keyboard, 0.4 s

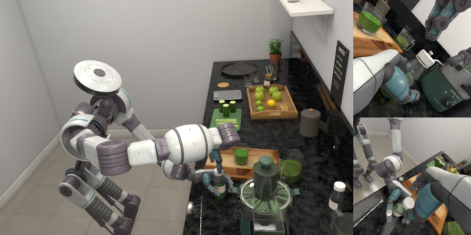R 86 894 1160, 0 100 0, -18 0 98, 63, tips 20 17 153, 30 101 155, 5 99 155. L 111 1030 1134, 46 22 -86, -88 -1 -47, 51, tips 21 -21 153, 30 -96 154, 6 -89 154. Camera 1091, -5 48 88, 99 11 0

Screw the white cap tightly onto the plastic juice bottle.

R> a40 r48 s40 z12 thumb 0 -2 -1 index 0 3 -1 middle 0 3 -1 L> a4 r1 w11 z33 thumb 0 14 0 index 0 -13 0 middle 0 -15 0
